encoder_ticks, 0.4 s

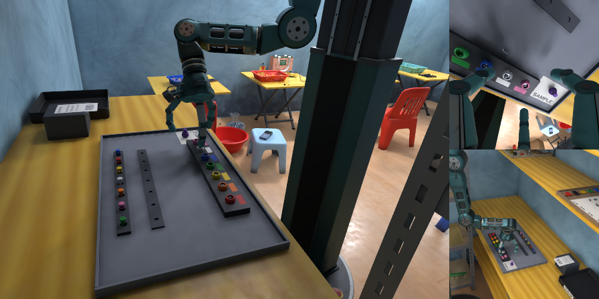R joints 35 0 90 34 -104 70, 335 -116 70, -1 -6 -100, -19 -98 6, 105, tips 0 -64 153, 52 30 153, -50 29 153. Torso joints 826. Base. Camera 671 536 394, -50 -74 -46, -84 54 5
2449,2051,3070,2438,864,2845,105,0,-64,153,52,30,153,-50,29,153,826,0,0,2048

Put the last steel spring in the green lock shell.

2404,2050,3075,2414,882,2865,75,0,-52,153,36,20,153,-34,19,153,826,0,0,2048
